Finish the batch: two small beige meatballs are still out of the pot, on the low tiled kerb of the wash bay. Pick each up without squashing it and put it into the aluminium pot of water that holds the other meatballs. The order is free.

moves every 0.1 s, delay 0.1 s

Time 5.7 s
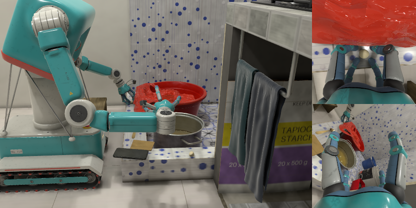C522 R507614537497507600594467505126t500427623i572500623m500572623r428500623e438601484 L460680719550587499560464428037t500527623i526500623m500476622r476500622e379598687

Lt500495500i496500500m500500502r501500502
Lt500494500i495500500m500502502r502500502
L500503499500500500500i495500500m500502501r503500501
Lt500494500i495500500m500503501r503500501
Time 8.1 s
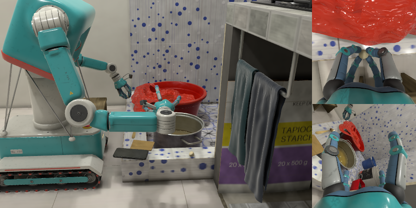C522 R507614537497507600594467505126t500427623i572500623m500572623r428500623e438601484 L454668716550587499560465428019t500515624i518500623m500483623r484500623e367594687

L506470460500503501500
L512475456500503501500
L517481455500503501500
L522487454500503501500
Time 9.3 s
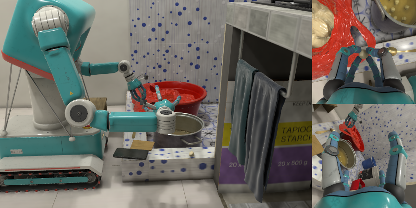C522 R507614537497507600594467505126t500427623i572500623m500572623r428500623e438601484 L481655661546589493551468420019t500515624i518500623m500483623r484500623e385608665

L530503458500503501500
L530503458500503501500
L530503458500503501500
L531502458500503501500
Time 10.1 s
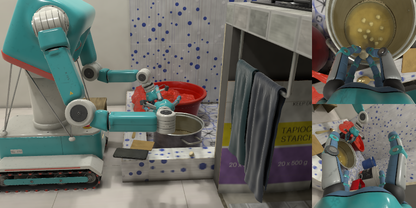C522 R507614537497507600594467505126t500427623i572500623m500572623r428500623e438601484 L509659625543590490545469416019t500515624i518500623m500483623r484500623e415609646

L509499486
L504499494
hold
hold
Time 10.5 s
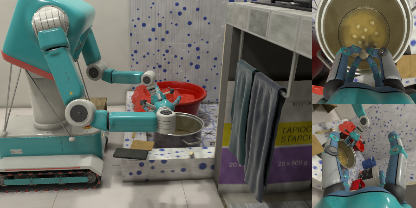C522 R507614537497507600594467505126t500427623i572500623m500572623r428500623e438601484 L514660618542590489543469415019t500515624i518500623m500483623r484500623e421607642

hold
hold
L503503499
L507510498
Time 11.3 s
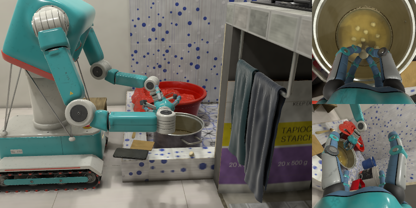C522 R507614537497507600594467505126t500427623i572500623m500572623r428500623e438601484 L519669617542590489543469415019t500515624i518500623m500483623r484500623e428605641

L509537498
L504530499t500496499i495500499m500504499r503500499
L502520499t500499500i498500500m500501500r501500500
L501512499500501501500t500501500i501500500m500499500r499500500
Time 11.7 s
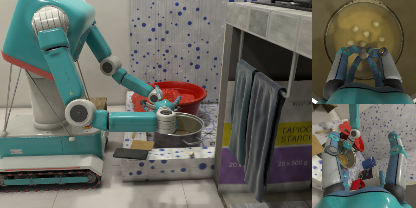C522 R507614537497507600594467505126t500427623i572500623m500572623r428500623e438601484 L524685616543590489543469415019t500515624i518500624m500483623r484500623e442598638

L499505500t500502500i502500500m500498500r498500500
L499501501500500500500t500503499i503500499m500497499r497500499
Lt500504500i504500500m500496500r496500500
Lt500510499i508500499m500491500r491500500
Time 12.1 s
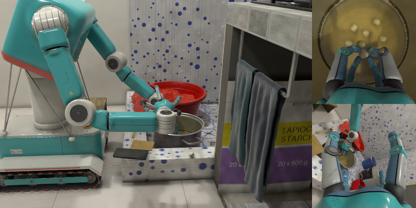C522 R507614537497507600594467505126t500427623i572500623m500572623r428500623e438601484 L524689616542590489543469415023t500518624i520500624m500481623r482500623e449594637

Li506500500m500493501
Lt500506499m500495500
Lt500502500i502500500
hold
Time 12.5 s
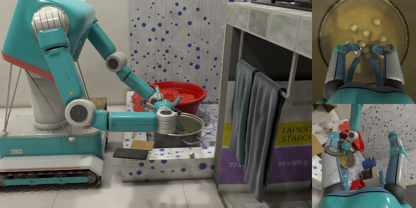C522 R507614537497507600594467505126t500427623i572500623m500572623r428500623e438601484 L524689616542590489543469415039t500527623i526500623m500474623r474500623e449594637

hold
hold
hold
R500499500499500499500t500501500i499500500m500499500r501500500 L500497500
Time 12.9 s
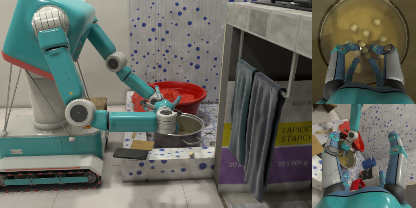C522 R507614537497507600594467505126t500427623i572500623m500572623r428500623e438601484 L524689616542590489543469415040t500527623i527500623m500474623r473500623e449594637

R502503501496500497500t500509500i491500500m500491500r509500500 L500492500
R505508503492500495500t500512500i488500500m500488500r512500500 L499485500
R507512504488499493500t500511500i489500500m500489500r511500500 L499474500
R509514504486499491500t500508499i490500499m500490499r510500499 L499464501t500502500i503500500m500497500r497500500e473517509
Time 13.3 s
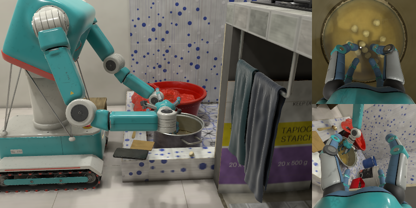C522 R509616538497513599593464507116t500435624i565500624m500565624r435500624e439600484 L524686616542590489543469415040t500527623i527500623m500473623r473500623e444597638

R510516505485500490500t500506500i489500500m500489500r511500500 L498455502t500511500i511500500m500489500r489500500e475514509
R511518506485500490500t500505500i489500500m500489500r511500500 L497448502t500519500i519500500m500481500r481500500e477511507
R511519506484499490500t500505500i488500500m500488500r512500500 L492445506500499500500i517500500m500483500r483500500e478510506
R511520506484499490500t500507500i489500500m500489500r511500500 L485448511e477510507
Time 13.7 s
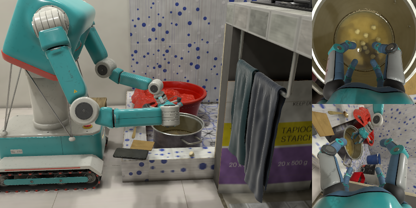C522 R513625540500535594587453517094t500444623i552500623m500552623r448500623e442599484 L523668616542590489543469415058t500537623i535500624m500465623r465500623e432603641

R511519506484500490500t500508500i489500500m500489500r511500500 L478453517500497500500e473510508
R510519506484500490500t500509500i488500500m500488500r512500500 L472460522500495500500
R510518506484500490500t500508500i488500500m500488500r512500500 L466467527500494500500
R510518506485500490500t500509500i488500500m500488500r512500500 L462474529500494501500
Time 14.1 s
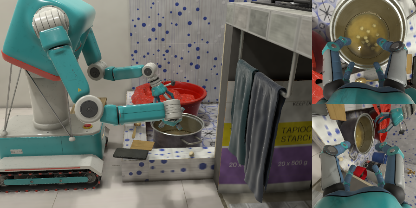C522 R518634543506556583579446531073t500453623i539500623m500539623r461500623e445598485 L513648623542590490547469417079t500546623i546500623m500454623r454500623e420608644

R510518506485500490500t500512500i494500500m500494500r506500500 L464479528501495501500
R510518506484499490500t500512500i494500500m500494500r506500500 L468482525501495500500e471503511
R509517506483499490500t500509500i498500500m500498500r502500500 L476487519500496500500
R508517506484500490500t500502499i493500498m500493498r507500498 L484491512
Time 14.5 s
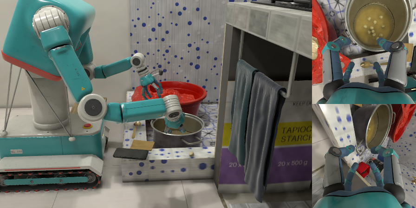C522 R523644545515572568570444544050t500466623i529500624m500529624r471500624e447598487 L497639635542591494553470421079t500546623i546500623m500454623r454500623e406610648

R508517506485500490500t500502500i499500500m500499500r501500500 L492495506
R508516505484499490500t500503499i497500499m500497499r503500499
R507516505484499490500t500504499i497500499m500497499r503500499
R507516505484500490500t500501500i501500500m500501500r499500500
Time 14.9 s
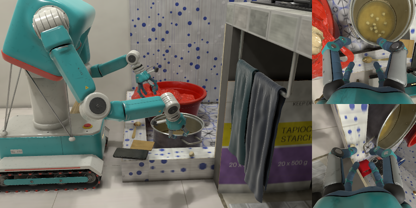C522 R527652547526583549561446558042t500470623i526500623m500526623r474500623e448598490 L493637638542591494555470422079t500546623i546500623m500454623r454500623e402610649

R507516505484500490500t500501500i498500500m500498500r502500500
R507515505484499490500t500501500i498500500m500498500r502500500
R506515504484499490500 L500498500500499500500
R506514504485500489500t500501501i503500501m500503501r497500501
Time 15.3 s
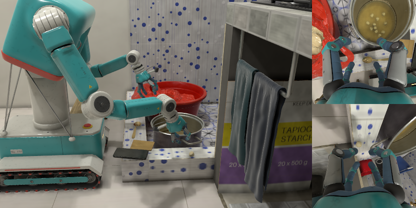C522 R530660549539587529552453571038t500472623i524500622m500524622r476500622e449599496 L493637638542591495555470422079t500546623i546500623m500454623r454500623e402610649

R506512504487500491500 L500499500500500500500
R504510503489500493500
R502506502493500496500i502500500m500502500r498500500
hold
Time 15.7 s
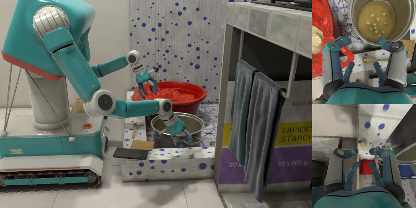C522 R533666550551585512546461580039t500473623i526500623m500526623r474500623e450600504 L493637638542591495555470422079t500546623i546500623m500454623r454500623e402610649

hold
hold
hold
hold
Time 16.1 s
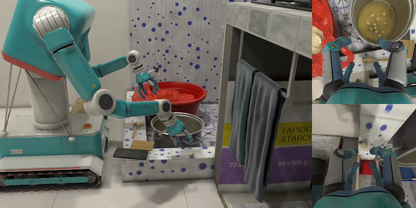C522 R533667550552585510545463581040t500473624i527500623m500527623r473500623e450600505 L493637638542591495555470422079t500546623i546500623m500454623r454500623e402610649

R500498499
hold
hold
hold
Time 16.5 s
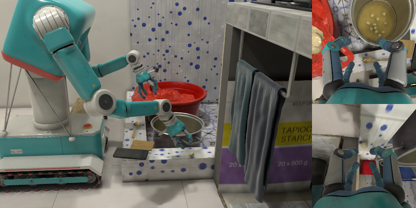C522 R533666550552585510546463581040t500473624i527500623m500527623r473500623e450600505 L493637638542591495555470422079t500546623i546500623m500454623r454500623e402610649

R502503501
R506510502500500499500
R510518504
R513524504
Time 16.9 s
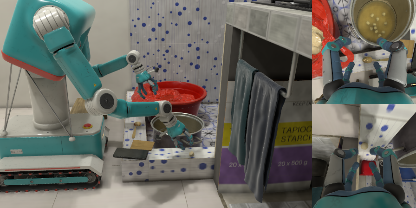C522 R535669551552585510545463581040t500473624i527500623m500527623r473500623e451600506 L493637638542591495555470422079t500546623i546500623m500454623r454500623e402610649

R513521504
R511516502
R508511501
R505507500
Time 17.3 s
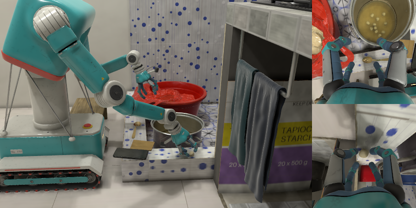C522 R540679552552585510545462581040t500473624i527500623m500527623r473500623e459595517 L493637638542591495555470422079t500546623i546500623m500454623r454500623e402610649

R502502500
Rt500499500
hold
Rt500498500
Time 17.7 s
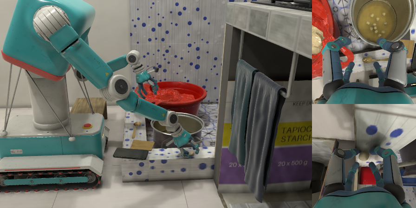C522 R541681553552585510545462581039t500475623i527500623m500527623r473500623e462592522 L493637638542591495555470422079t500546623i546500623m500454623r454500623e402610649

hold
R499501500
R499502499t500502501i496500500m500496500r504500500
Rt500503501m500495500r505500500
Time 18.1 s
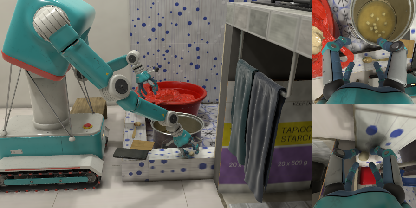C522 R541681553552585510545462581039t500475622i526500623m500527623r473500623e462591522 L493637638542591495555470422079t500546623i546500623m500454623r454500623e402610649

Rt500503501i496500501
Rt500503501i496500501m500495500r505500500
Rt500503501i496500501m500495500r505500500
Rt500503501i495500500m500495500r505500500
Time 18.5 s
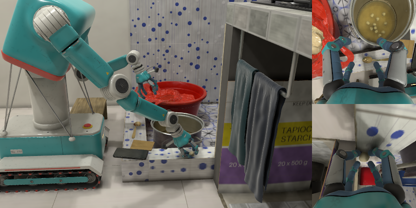C522 R541681552552585510545463581029t500480622i521500623m500522623r478500623e462591523 L493637638542591495555470422079t500546623i546500623m500454623r454500623e402610649

R499499500t500504501i495500500m500495500r505500500
Rt500504500i495500500m500495500r505500500
Rt500501500i499500500m500498500r501500500
Rt500502498i495500497m500494497r505500497
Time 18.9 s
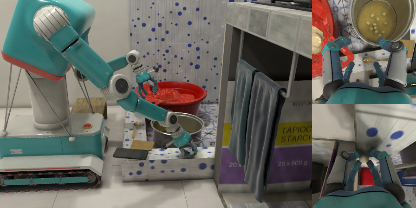C522 R541682552552585510545463581021t500484624i517500624m500518624r482500624e462591523 L493637638542591495555470422079t500546623i546500623m500454623r454500623e402610649

Rr505500497
hold
Ri496500498m500496498
hold
hold
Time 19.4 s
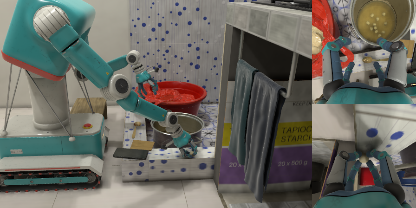C522 R541682552552585510545462581020t500484623i517500623m500518623r483500623e462591523 L493637638542591495555470422079t500546623i546500623m500454623r454500623e402610649

R499494500500499499500
R498490500500498499500
R497486500500498500500
R496482501500497500500
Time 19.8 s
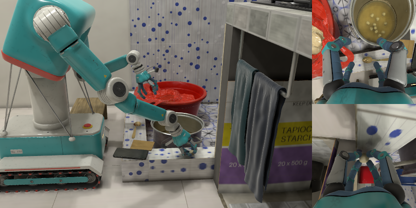C522 R541679552552584511543462582020t500484623i517500623m500518623r483500623e460593519 L493637638542591495555470422079t500546623i546500623m500454623r454500623e402610649

R493473500500495499500
R490465502501493499500
R487462509501491499500
R485466519501489498500
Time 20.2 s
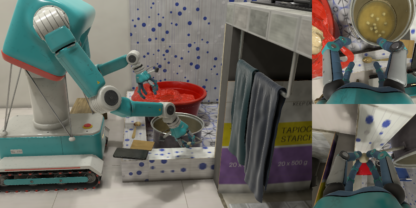C522 R537667553552584516536462585020t500484623i517500623m500518623r483500623e454598508 L493637638542591495555470422079t500546623i546500623m500454623r454500623e402610649

R482477532501489498500
R481489544501489499500
R481498550501489499500
R482503551500490498500
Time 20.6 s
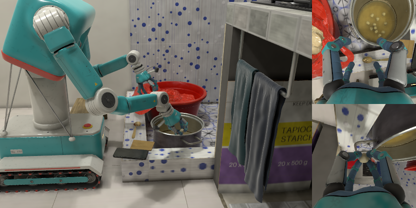C522 R529659569550583526521460589020t500484623i517500623m500518623r483500623e451599506 L493637638542591495555470422079t500546623i546500623m500454623r454500623e402610649

R482504552500490498500
R483503550501490499500
R484503546501491499500
R486503540501492499500r503500499
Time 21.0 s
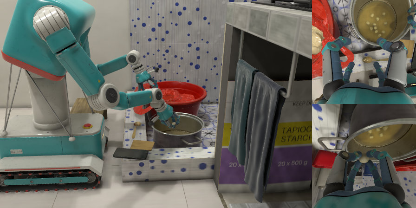C522 R521661591547581534506459591020t500484623i517500623m500518623r483500623e451599518 L493637638542591495555470422079t500546623i546500623m500454623r454500623e402610649

R490502529500494499500
R494500517500496499500
R497499507
hold
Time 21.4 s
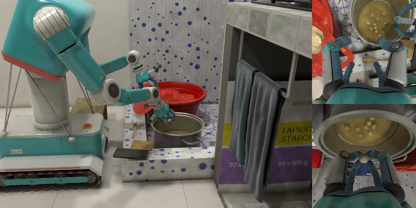C522 R517663602546581538498459591020t500484623i517500623m500518623r483500623e451598527 L493637638542591495555470422079t500546623i546500623m500454623r454500623e402610649

hold
R500503501
R501509501
R503517503
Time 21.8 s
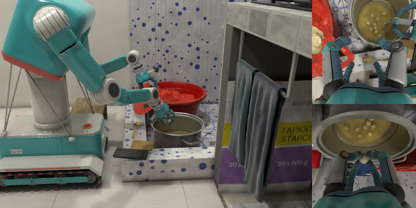C522 R517664603546581538498458591020t500484623i517500623m500518623r483500623e451597528 L493637638542591495555470422079t500546623i546500623m500454623r454500623e402610649

R505523503
R504521503501500500500
R503516502i497500499m500496499
R502512501t500501500i499500500m500499500r501500500
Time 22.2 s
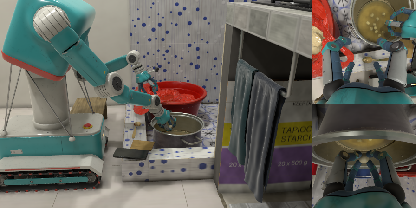C522 R519674604545580538498458591020t500484623i517500623m500518623r483500623e454593536 L493637638542591495555470422079t500546623i546500623m500454623r454500623e402610649

R501508500t500499500i501500500m500501500r499500500
R500503499t500498500i502500500m500502500r498500500
Rt500496500i503500500m500503500r496500500
Rt500495500i504500500m500504500r495500500
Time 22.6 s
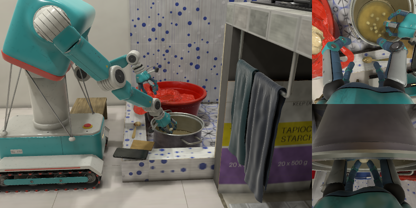C522 R519677604545580539498457590024t500482623i518500623m500519624r482500623e455588544 L493637638542591495555470422079t500546623i546500623m500454623r454500623e402610649

Ri504500500
hold
Rt500499500i502500500
Rt500499500
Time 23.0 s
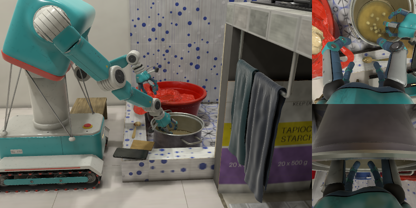C522 R519677604545580539498458591031t500478623i522500623m500523624r477500623e455589544 L493637638542591495555470422079t500546623i546500623m500454623r454500623e402610649

Ri501500500
hold
hold
hold
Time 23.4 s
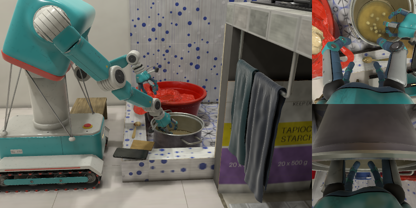C522 R519677604545580539498458591032t500477623i523500623m500523624r477500623e455589544 L493637638542591495555470422079t500546623i546500623m500454623r454500623e402610649

hold
hold
hold
hold
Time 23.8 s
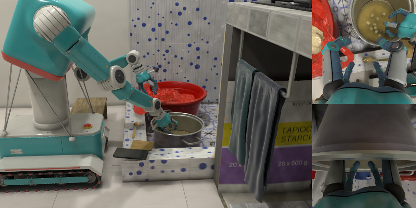C522 R519677604545580539498458591032t500477623i523500623m500523624r477500623e455589544 L493637638542591495555470422079t500546623i546500623m500454623r454500623e402610649

hold
hold
hold
R499494500
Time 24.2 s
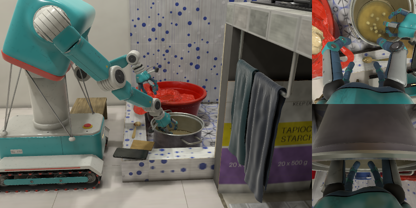C522 R519677604545580539498458591032t500477623i523500623m500523624r477500623e455589544 L493637638542591495555470422079t500546623i546500623m500454623r454500623e402610649

R499487500
R498477499
R497467499t500496500i503500500m500504499r497500500
R494460494500501500500t500488500i512500500m500512499r488500500
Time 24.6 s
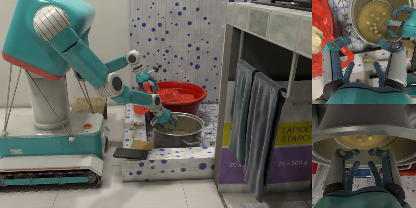C522 R519670604545580538498458591033t500477623i523500623m500523624r477500623e454593536 L493637638542591495555470422079t500546623i546500623m500454623r454500623e402610649

R490455488499501501500t500480500i520500500m500520500r480500500
R486458479498502503500t500480500i521500500m500521500r479500500
R482463472497503504500t500487500
R479468467496504505500m500508500
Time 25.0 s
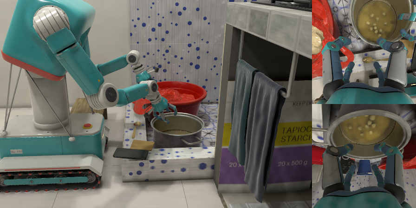C522 R514653596544583535502460592072t500457623i542500623m500542623r458500624e450600521 L493637638542591495555470422079t500546623i546500623m500454623r454500623e402610649

R477471465496504505500
R479475467496504505500
R482479471497503504500e495501477
R487484480498502503500
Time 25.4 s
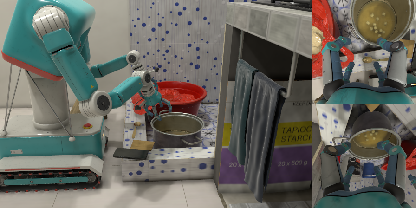C522 R505641581540588527511466594080t500453623i547500623m500547623r453500623e445603508 L493637638542591495555470422079t500546623i546500623m500454623r454500623e402610649

R492490488499501502500
R496494494499501501500
hold
hold
